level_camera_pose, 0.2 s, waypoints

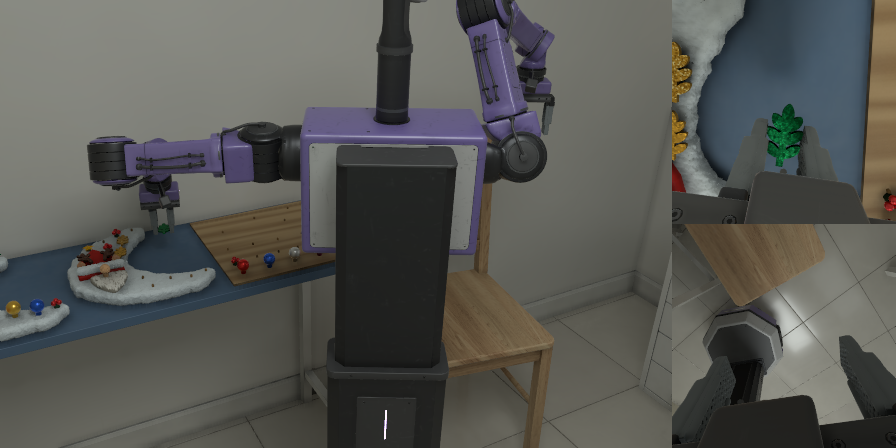R 465 583 1697, 0 100 0, 100 0 -2, 94. L -437 844 1661, -2 99 14, 98 -1 20, 29. Base. Camera 927, 0 45 89, 100 -1 0
R616646674500600500600500498094 L391711665498599514598499520029 B500500500

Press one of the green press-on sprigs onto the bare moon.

L356712667505599514596499471001
